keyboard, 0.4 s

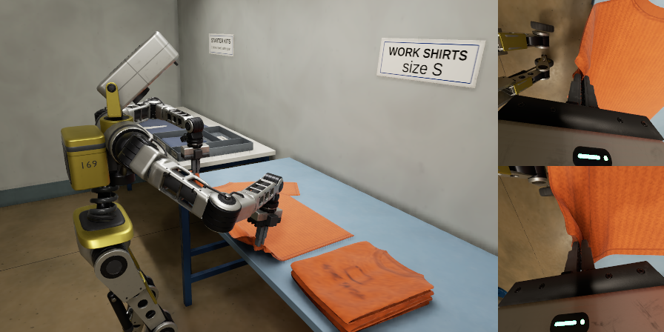R 50 656 1059, -16 98 -9, 76 18 62, 4. L -215 562 1445, 0 100 0, 88 0 47, 4. Base. Camera 724, 1 34 94, 100 -2 0

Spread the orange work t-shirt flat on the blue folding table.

R> d16 r2 w9 k3 e8 j1 x3 L> d49 r4 w29 q2 x3
